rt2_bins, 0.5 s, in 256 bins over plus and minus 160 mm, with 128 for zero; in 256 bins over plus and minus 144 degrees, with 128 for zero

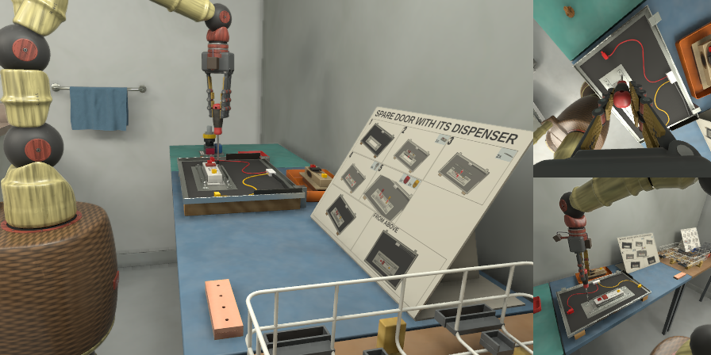R 494 243 187, 0 0 -100, 89 -46 0, 30. Camera 431 -1037 301, 17 95 -25, 99 -17 2

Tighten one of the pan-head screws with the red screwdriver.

0 127 129 129 128 128 180 255
